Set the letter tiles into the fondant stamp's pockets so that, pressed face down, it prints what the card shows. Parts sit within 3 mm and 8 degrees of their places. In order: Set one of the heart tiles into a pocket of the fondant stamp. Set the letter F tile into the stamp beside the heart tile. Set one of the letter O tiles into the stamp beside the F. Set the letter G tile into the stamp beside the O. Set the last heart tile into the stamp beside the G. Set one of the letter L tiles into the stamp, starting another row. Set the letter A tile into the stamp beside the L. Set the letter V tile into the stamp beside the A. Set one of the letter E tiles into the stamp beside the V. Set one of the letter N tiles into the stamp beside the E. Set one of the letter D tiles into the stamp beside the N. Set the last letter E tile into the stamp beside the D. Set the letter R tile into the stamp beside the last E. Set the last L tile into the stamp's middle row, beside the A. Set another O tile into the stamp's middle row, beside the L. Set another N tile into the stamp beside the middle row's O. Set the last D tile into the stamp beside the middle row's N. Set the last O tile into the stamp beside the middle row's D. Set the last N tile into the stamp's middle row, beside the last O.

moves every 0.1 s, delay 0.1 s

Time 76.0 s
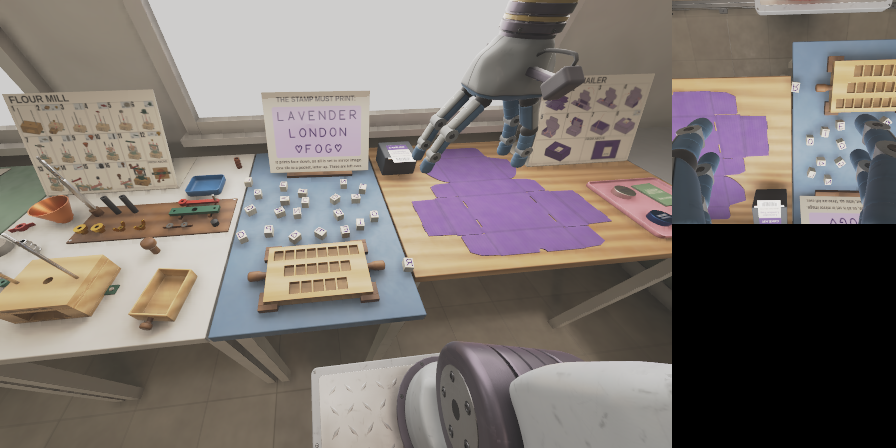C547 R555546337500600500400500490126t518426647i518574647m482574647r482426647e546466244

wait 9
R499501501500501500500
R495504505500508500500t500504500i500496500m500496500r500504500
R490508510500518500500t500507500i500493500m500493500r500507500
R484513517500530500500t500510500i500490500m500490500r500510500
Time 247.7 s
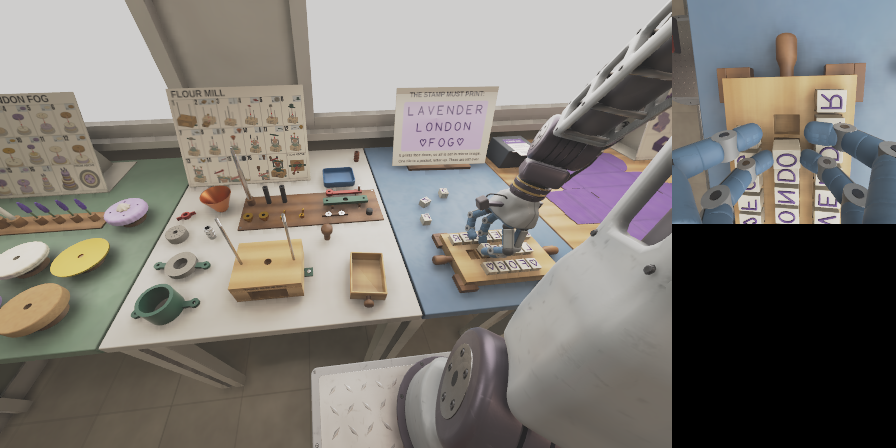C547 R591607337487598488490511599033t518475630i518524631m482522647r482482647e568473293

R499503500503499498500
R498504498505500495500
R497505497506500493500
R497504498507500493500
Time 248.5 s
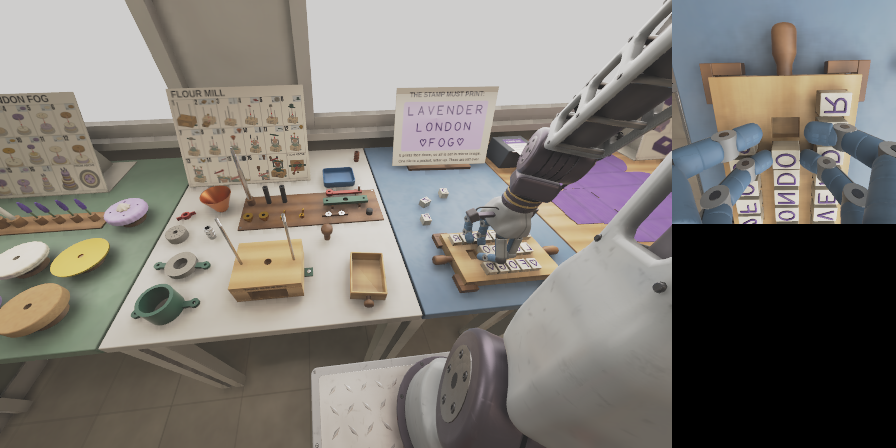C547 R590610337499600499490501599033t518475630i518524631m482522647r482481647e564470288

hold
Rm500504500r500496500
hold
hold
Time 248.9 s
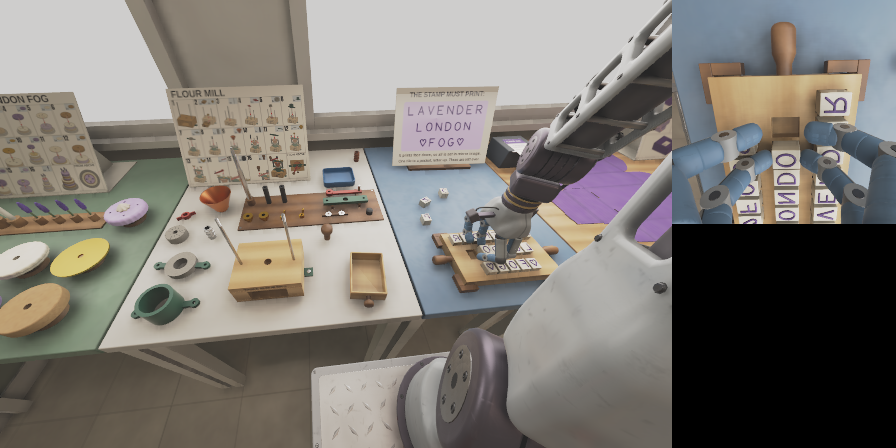C547 R590610336500600499490501600033t518475631i518524631m482523647r482480647e563470288

Rm500503500r500497500
Rm500502500r500499500
Rm500502500
Rm500502500
Rm500503500
Rm500503501
hold
Rm500501501
Rm500501501
hold
R500499500m500501501
R500491500m500501500
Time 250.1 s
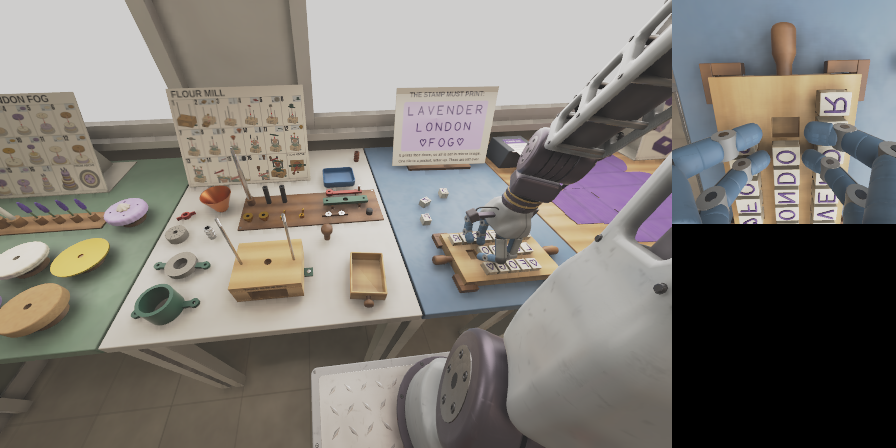C547 R590609336500600500490500600033t518475631i518524631m482525647r482478647e563470288

R499483502500501500500
R496486510500506500500m500500499
R492494522500512500500
R487499536500520500500
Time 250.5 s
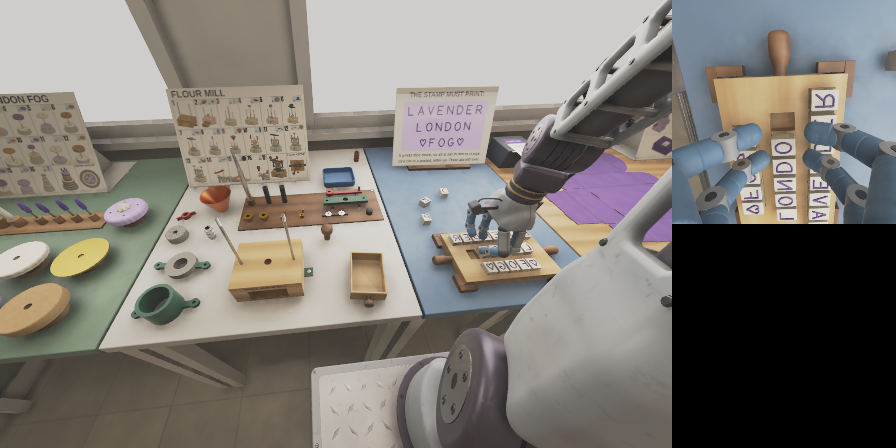C547 R590604338500600500494500600033t518475631i518524631m482526647r482478647e561469285

R482500548500527500500
R479501555500531500500
R479500558500533500500
R480500559501533500500
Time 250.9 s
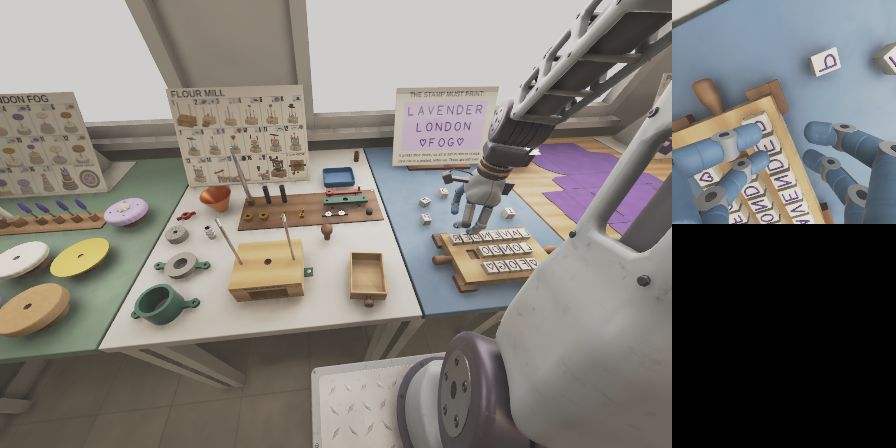C547 R583604358500600499531501595033t518475630i518524631m482526647r482478647e561473297

R481501558501533500500
R482504553501531500500
R484507547501527500500
R489509534501520500500
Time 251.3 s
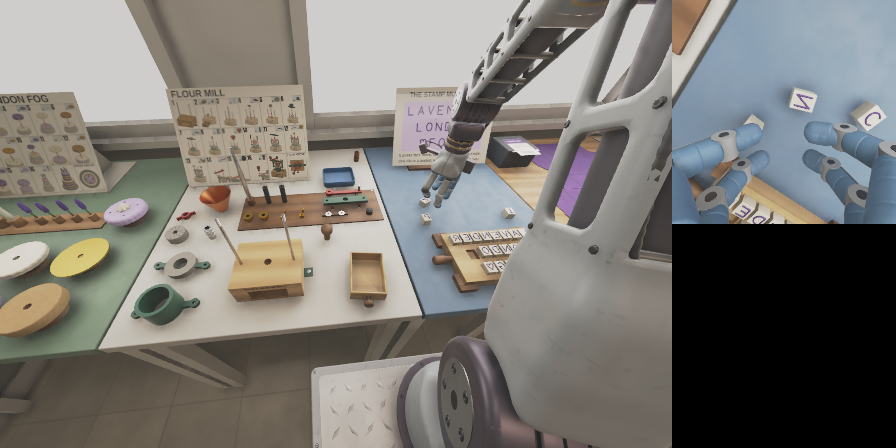C547 R574605383500600499572500569033t518475630i518524631m482526647r482478647e559481313

R493510521501513500500
R497506510501506500500
hold
hold
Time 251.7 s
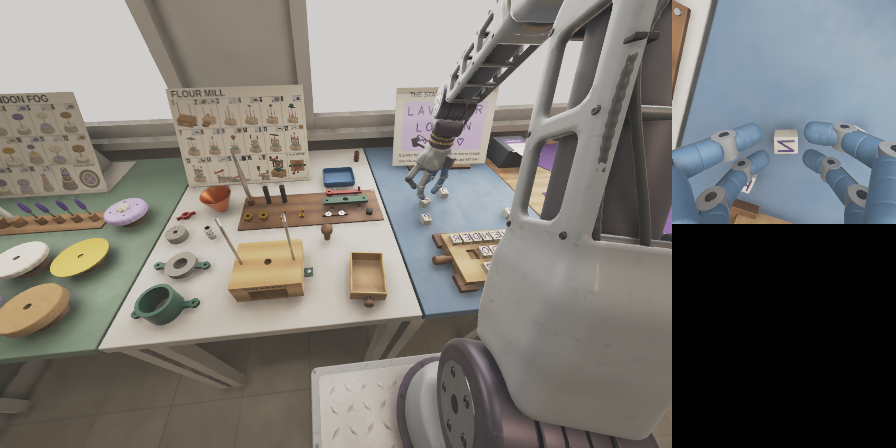C547 R571609393500600500585500552033t518475630i518524631m482526647r482478647e558486321

R500500500
R500501500
R500507500
R501512499
R501513500
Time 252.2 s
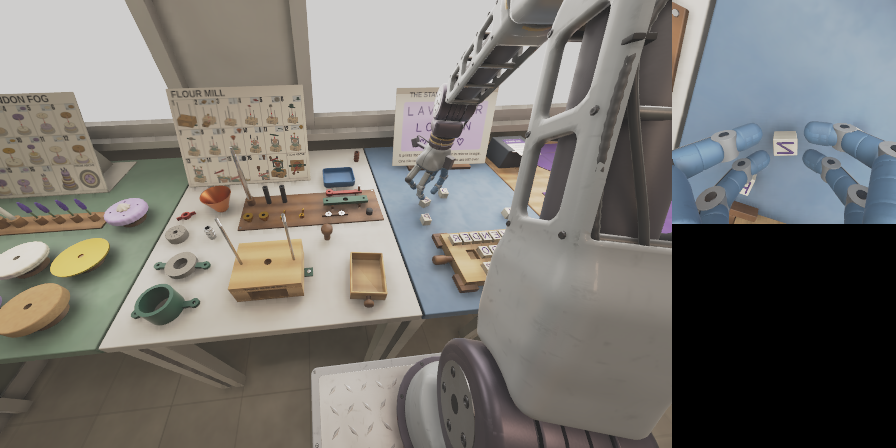C547 R571610393500600500585500552033t518475630i518524631m482526647r482478647e558486322

R500511500
R500508500
R500504500
R500502500
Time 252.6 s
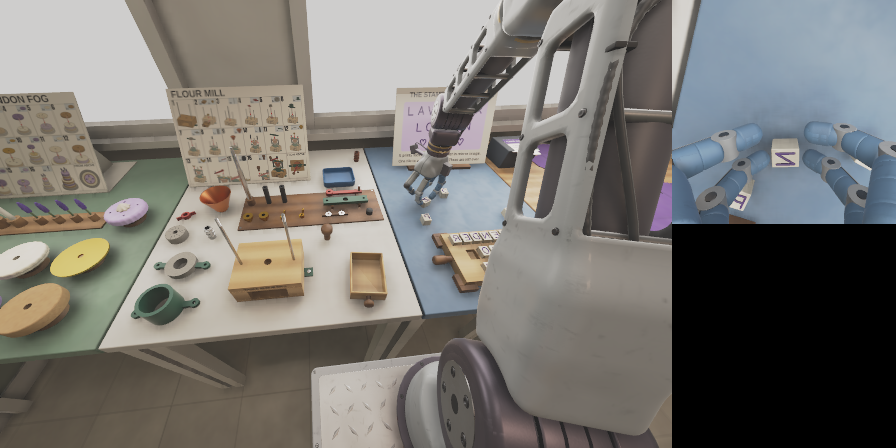C547 R571614393500600500585500552033t518475630i518524631m482526647r482478647e558488324

hold
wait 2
Rm500496500r500505500
hold
Rm500496500
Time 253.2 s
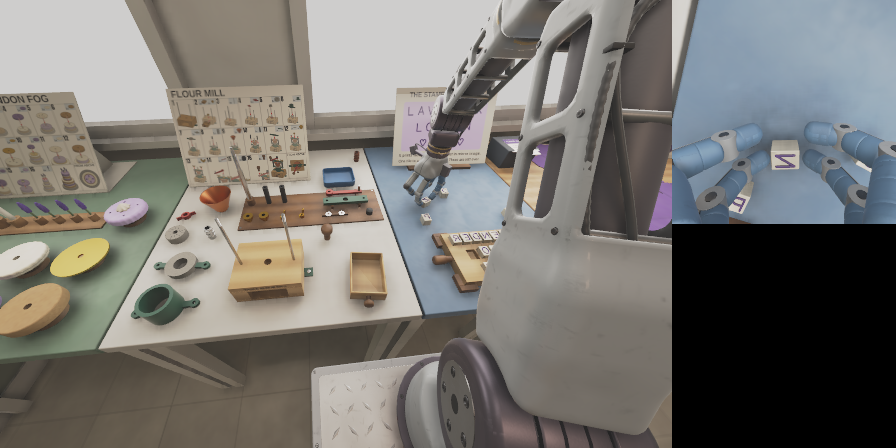C547 R571615393500600500585500552033t518475630i518524631m482525647r482478647e558488324

Rm500495500r500503499
Rr500505498
Rm500495499r500507498
Rm500494499r500507498
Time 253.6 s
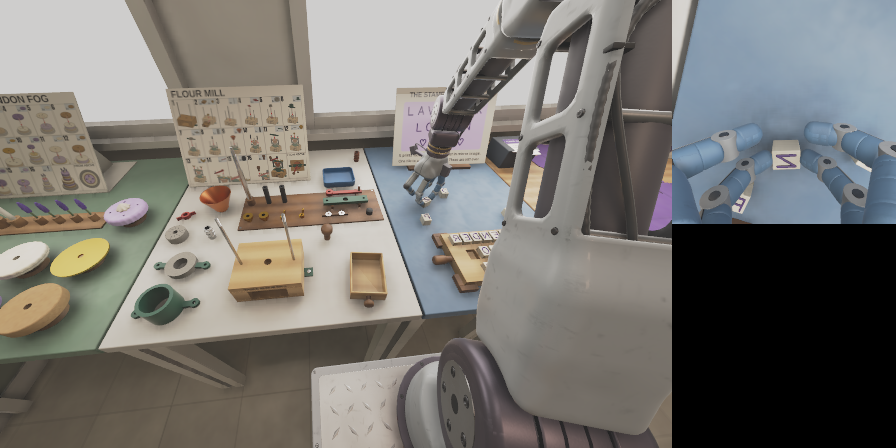C547 R571615393500600500585500552033t518475631i518524631m482522648r482481647e558488324

Rm500493498
Rr500507498
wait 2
R500489500
R500479498500499500500
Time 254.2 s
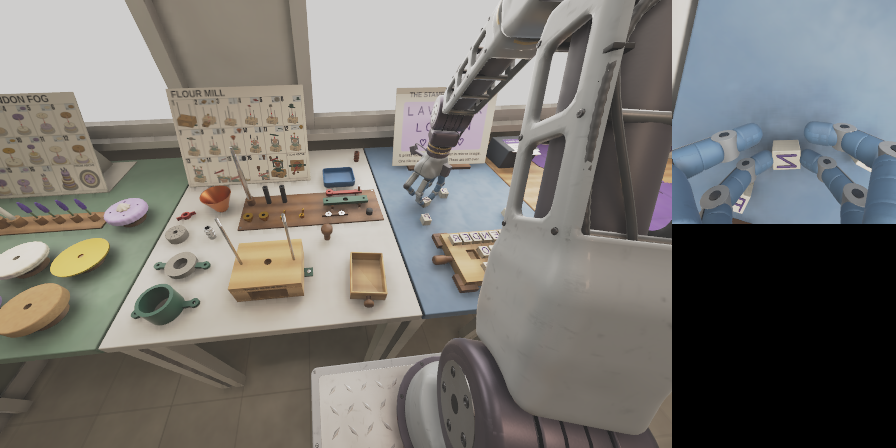C547 R571615393500600500585500552033t518475631i518524631m482522647r482482647e558488324

R502473487500493500500
R505475473500485500500
R510481454500475501500
R513490439499466501500
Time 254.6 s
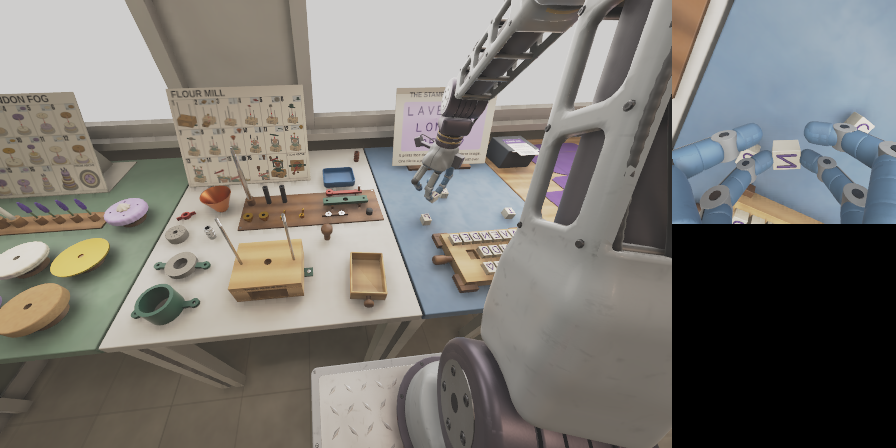C547 R573604385500600501576499566033t518475630i518524631m482522647r482482647e558482315

R516495429498461503500
R517499426497459504500
R517501430496461507500
R516503439495465508500
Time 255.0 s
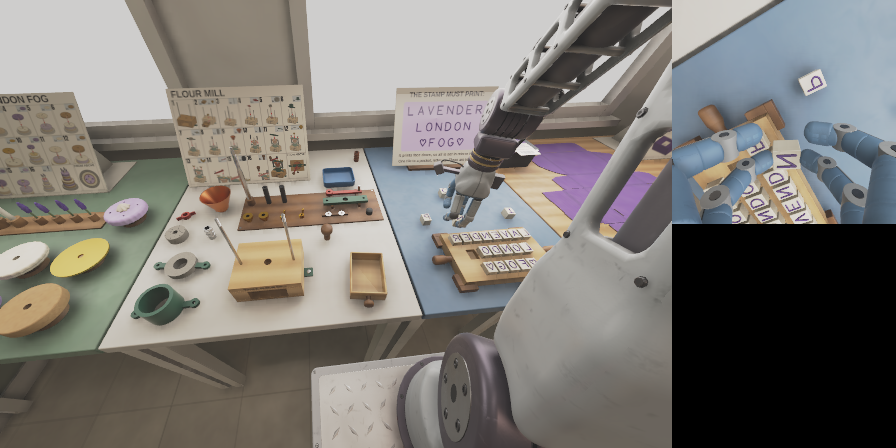C547 R579602354496600497527504596033t518475630i518524631m482522647r482482647e559472295

R512504455496474507500
R508505471497483506500
R504507486498492503500
R502509496
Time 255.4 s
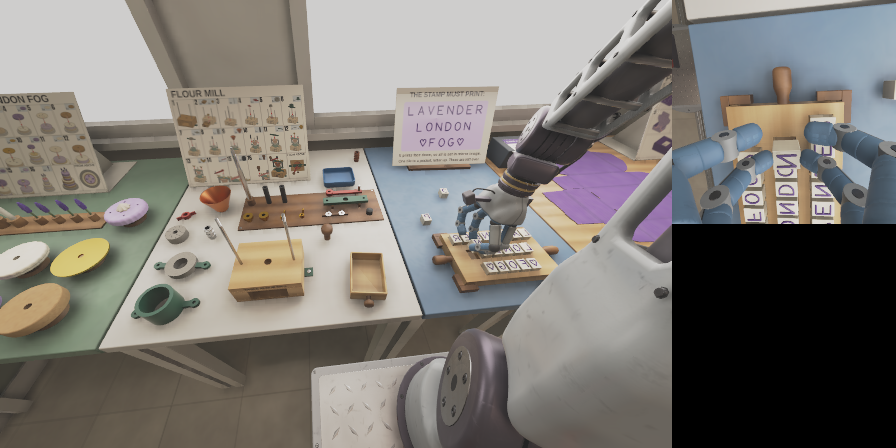C547 R583604336487599490492509599033t518475630i518524631m482522647r482482647e562470288

R500506500499500500500
hold
hold
hold
R502501501
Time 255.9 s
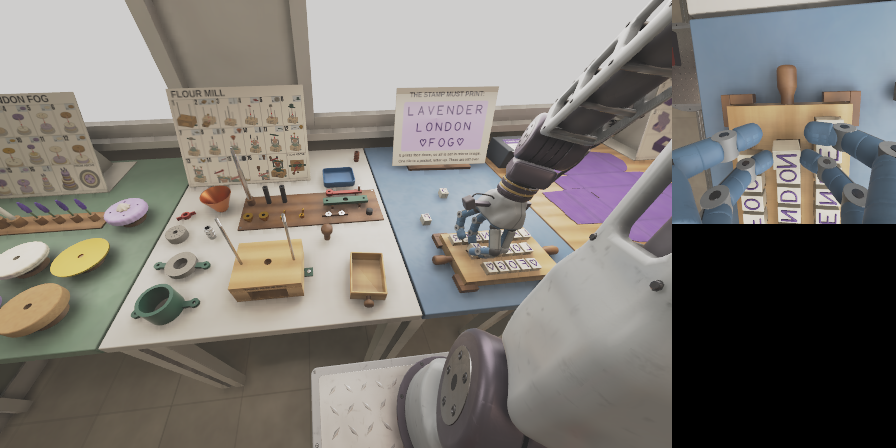C547 R583606336487599489491510599033t518475630i518524631m482522647r482482647e563471289

R503502501
R502503501
R501503501
R501503501
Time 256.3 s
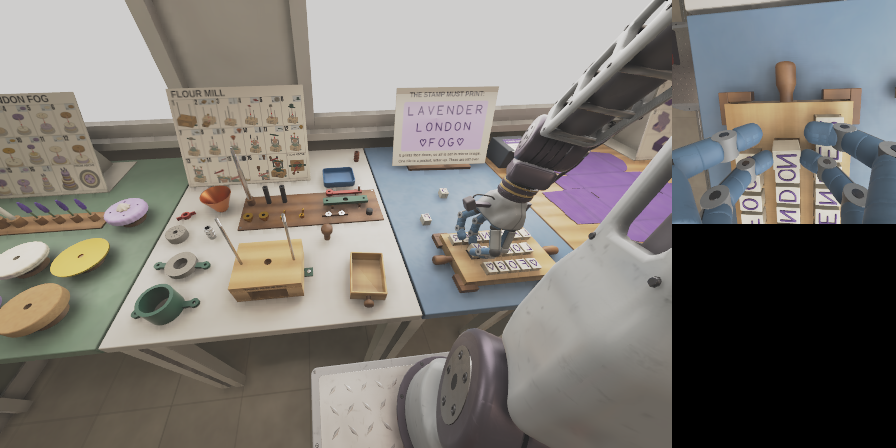C547 R584607336487599489491510599033t518475630i518524631m482522647r482482647e564471290

R501502502
R501502501501500499500
R500503499502500498500
R498503498505499495500
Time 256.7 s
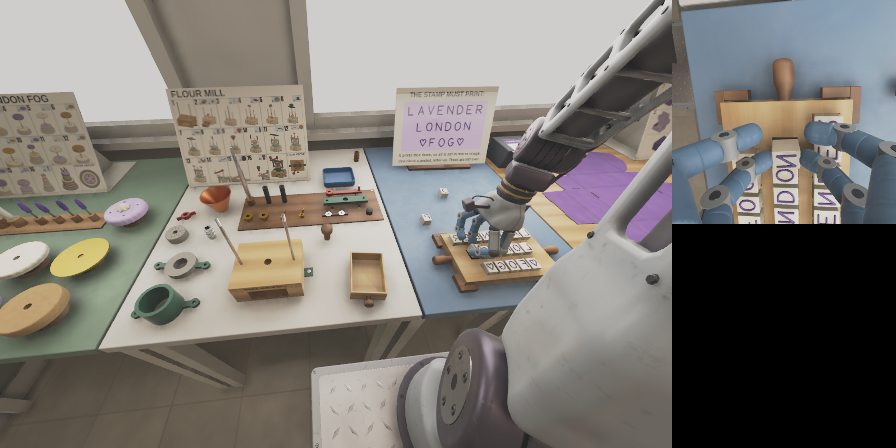C547 R585608337488599490492509599033t518475630i518524631m482522647r482482647e564472291

R497504498507499493500
R497503497507500493500
R498503498506500494500
R499501499503500496500
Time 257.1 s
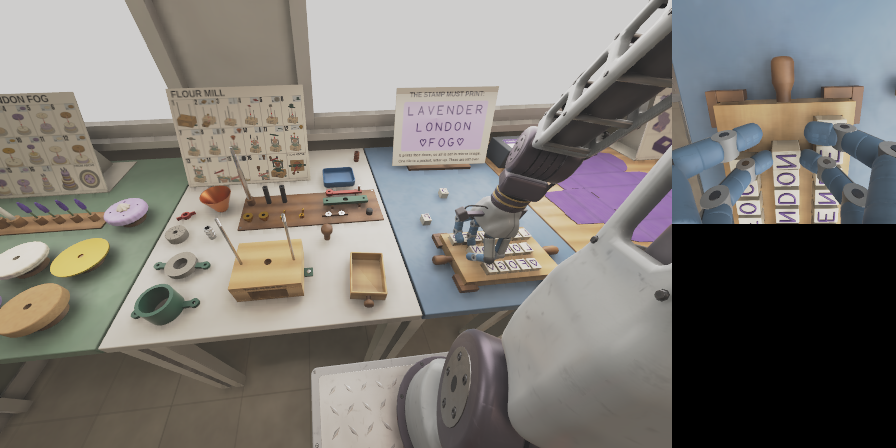C547 R584609336498600499492501600033t518475630i518524631m482522647r482482647e561470287

hold
hold
Rm500504500r500496500
hold
hold
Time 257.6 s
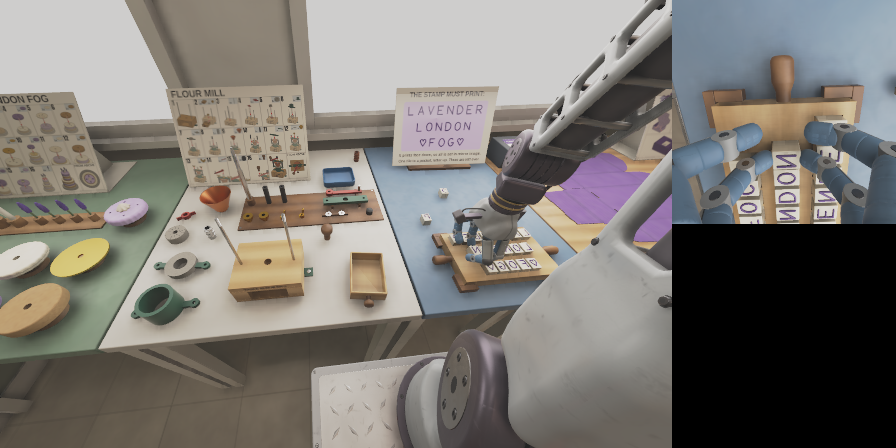C547 R584610336500600501492499600033t518475630i518524631m482522647r482481647e560469286

Rm500503500r500497500
Rr500499500
Rm500503500
Rm500503500r500501500
Rm500504500
Rm500503501
hold
Rm500501501
Rm500500501
R500499500
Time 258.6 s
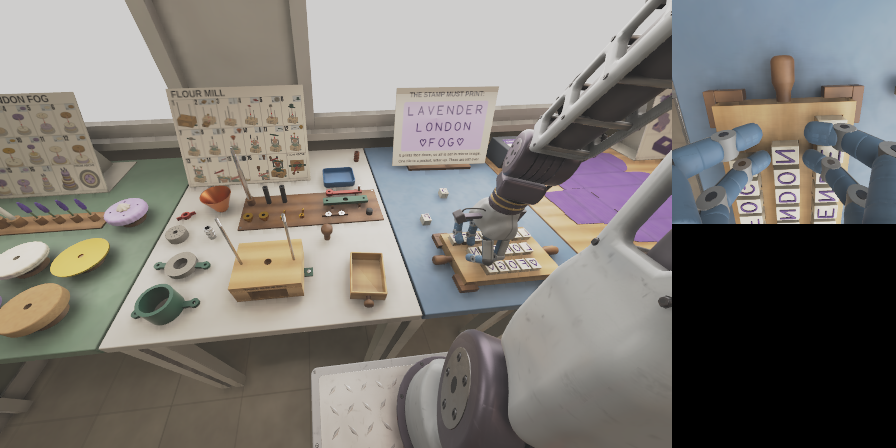C547 R584609336500600501492499600033t518475630i518524631m482526647r482479647e560469286

R500491500m500500501
R499481500
R496470502499500500500m500500499r500499500
R491464504
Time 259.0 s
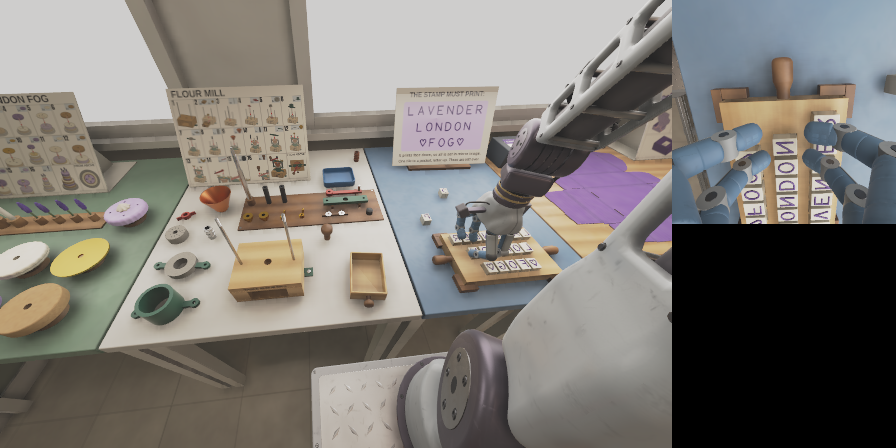C547 R583604336500600500492500600033t518475631i518524631m482526648r482479647e558468282

R482462509m500501499
R473464513
R466467517
R461471520
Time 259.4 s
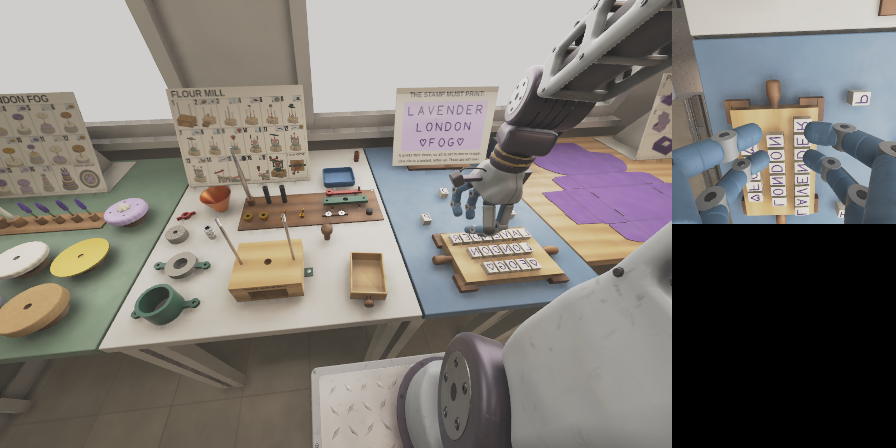C547 R574587341501600500492500600033t518475630i518524631m482526647r482478647e552466271

R459476521
R459482521
R461487520
R465492518
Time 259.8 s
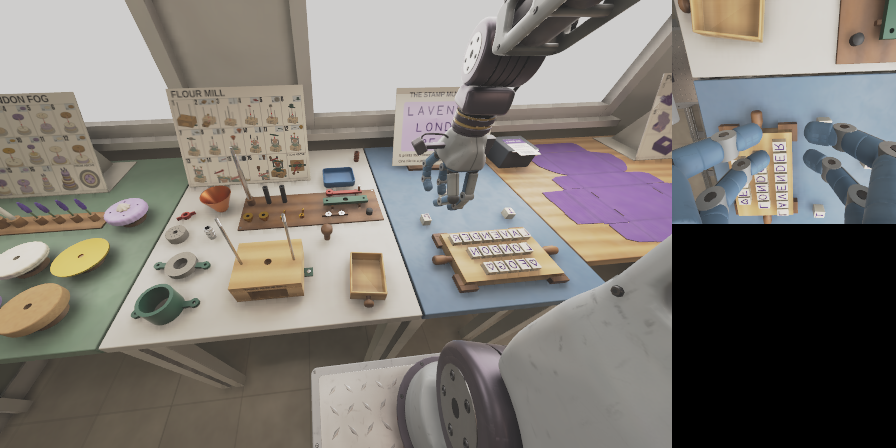C547 R556578350501600500492500600033t518475630i518524631m482526647r482478647e548465269

R473496514
R480498510
R490499505
R497500502
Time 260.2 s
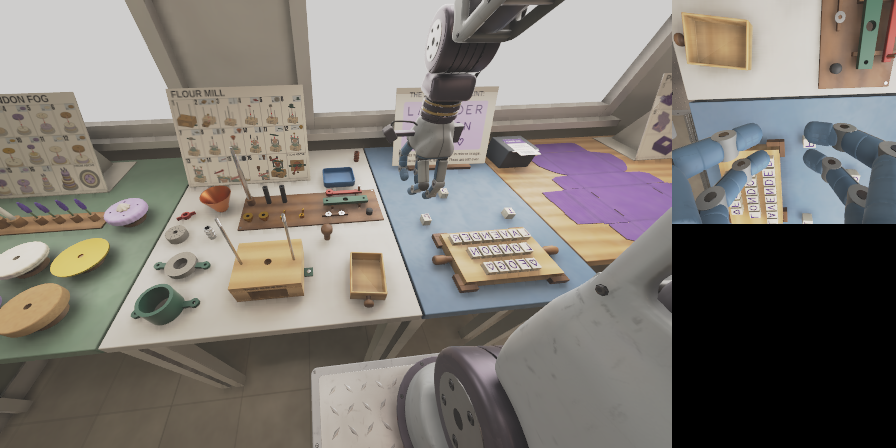C547 R546576355501600500492500600033t518475630i518524631m482526647r482478647e547466273

R500500500
hold
hold
hold
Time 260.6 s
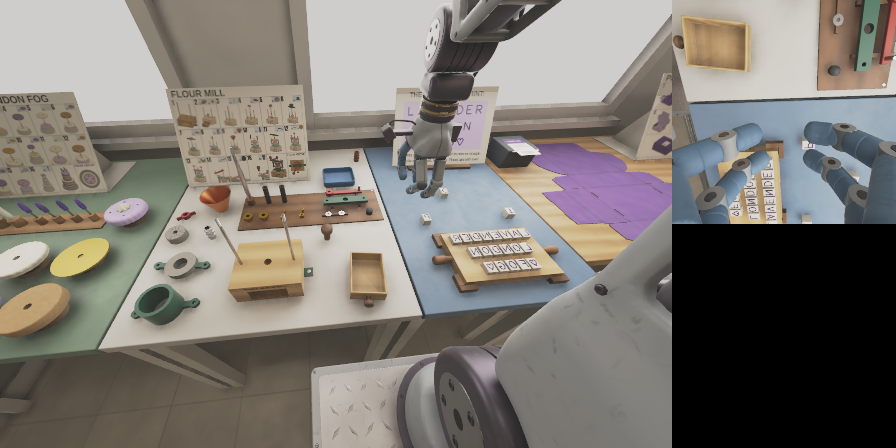C547 R545576355500600500492500600033t518475630i518524631m482526647r482478647e547466273

hold
hold
hold
hold
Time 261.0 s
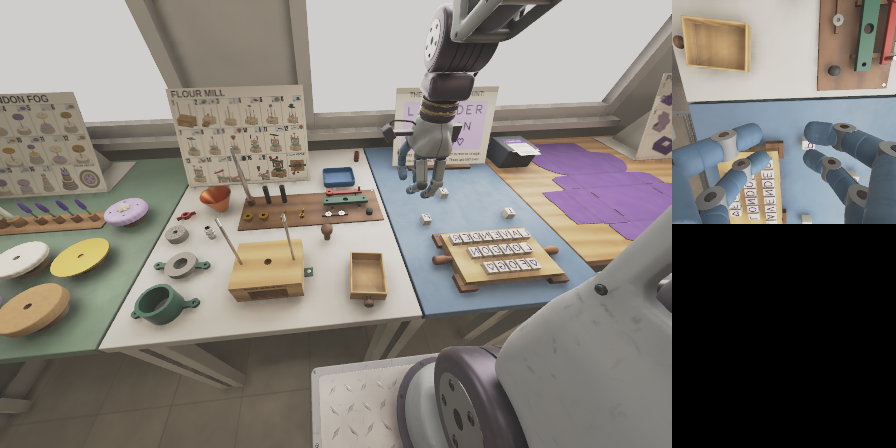C547 R545576355500600500492500600033t518475630i518524631m482526647r482478647e547466273

done
